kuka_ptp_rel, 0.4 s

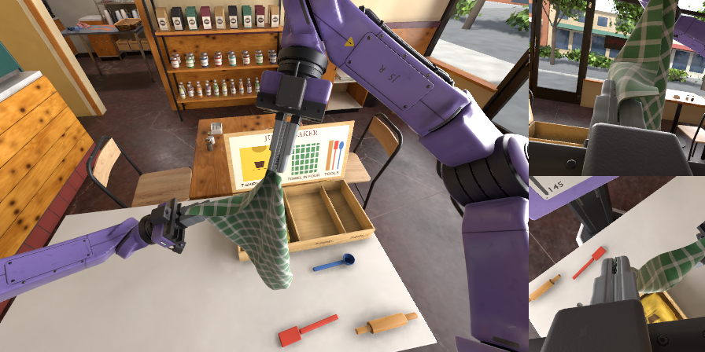R joints 108 21 110 80 25 -149 -17, 365 -21 586, -55 22 -81, 31 95 4, 3. L joints 95 81 57 126 50 -60 -127, 401 126 415, 18 -93 32, -98 -19 -1, 6. Torso joints 841. Base. Head 0 46. Camera 131 0 798, 70 0 -72, 0 -100 0

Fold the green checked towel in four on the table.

R: PTP_REL {A1 4.89, A2 -0.38, A3 -4.76, A4 2.57, A5 -3.70, A6 -0.42, A7 -12.21}
R: GRIP(5.0)
L: PTP_REL {A1 4.60, A2 5.11, A3 0.82, A4 0.09, A5 -12.89, A6 1.60, A7 14.31}
L: GRIP(0.4)
